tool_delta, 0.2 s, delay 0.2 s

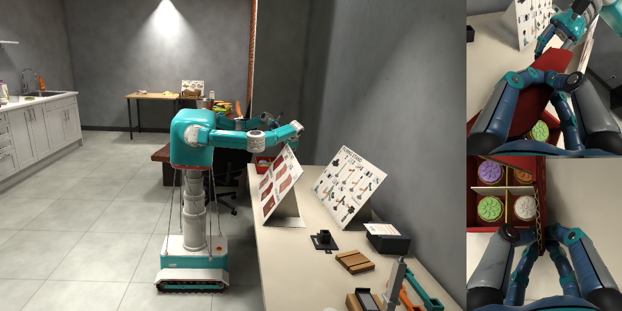R 354 526 1667, 0 79 62, 70 44 -57, 2, tips 0 -8 122, 6 0 122, 0 7 123, -8 0 123. L 321 447 1804, 34 23 -91, -14 -94 -30, 1, tips 0 7 123, 7 0 122, 0 -8 123, -7 0 122. Base. Camera 700, 1 32 95, 100 -3 0

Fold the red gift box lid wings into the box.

R500501499500500501498t500523483i469502472m500468471r533502470 L493490500490510531499t500474480i468500471m500534470r531501472 B500500500
